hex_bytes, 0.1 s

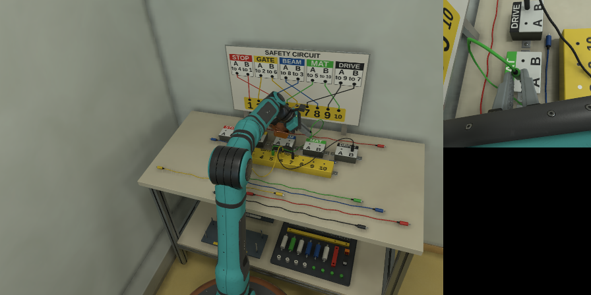R 252 1042 1233, 66 74 -9, -14 0 -99, 13. Base. Camera 1150, -9 66 75, 99 14 0

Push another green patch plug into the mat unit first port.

7FA804800800800800FFF800800800
